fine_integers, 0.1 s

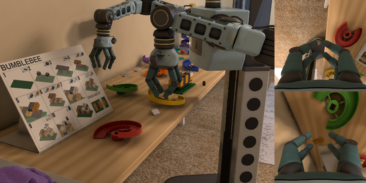R 500 -177 144, 7 10 -99, -77 64 1, 41, tips 18 -29 131, 19 29 131, -19 29 131, -19 -28 131. L 310 389 190, -1 -2 -100, 87 -50 0, 13, tips 19 14 131, 19 -15 131, -19 -14 131, -19 14 131. Base. Camera 476 1344 492, -9 -95 -30, -100 9 0
50032,-17725,14390,-12942,27499,934,4111,1834,-2865,13119,1857,2866,13142,-1857,2858,13082,-1857,-2840,13108,31041,38893,18964,27116,15631,-217,1295,1860,1447,13107,1857,-1468,13087,-1857,-1437,13128,-1857,1440,13110,0,0,0

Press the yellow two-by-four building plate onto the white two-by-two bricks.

54895,-12250,12831,-16080,25266,1416,4133,1834,-2880,13119,1857,2841,13121,-1857,2884,13084,-1857,-2818,13110,31042,38913,18950,27115,15630,-232,1336,1860,1452,13104,1857,-1508,13085,-1857,-1360,13117,-1857,1450,13106,5,4,1
